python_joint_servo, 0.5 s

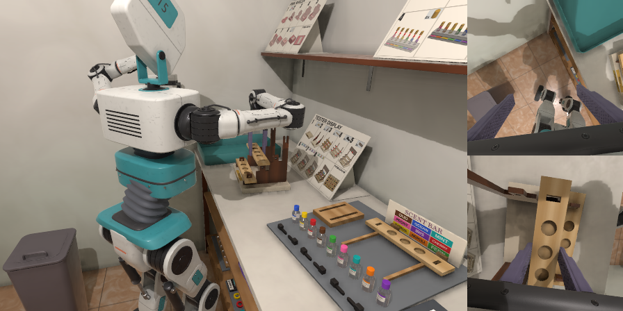R joints 89 32 -86 88 -91 93 13, 507 -151 936, 0 0 -100, -68 74 0, 52. L joints 123 61 -91 116 -62 107 -90, 351 266 1116, 0 0 -100, 50 -86 0, 128. Torso joints 358. Base. Camera -590 -781 1407, 77 53 -36, 57 -82 -1
right.servo_j([1.545, 0.560, -1.496, 1.537, -1.592, 1.629, 0.231])
right.gripper.move(0.052)
left.servo_j([2.148, 1.059, -1.583, 2.022, -1.085, 1.875, -1.577])
left.gripper.move(0.128)
torso.move(0.358)
base.move(0.000, 0.000, 0.000)

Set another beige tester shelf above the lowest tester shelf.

right.servo_j([1.526, 0.562, -1.505, 1.530, -1.607, 1.610, 0.221])
right.gripper.move(0.041)
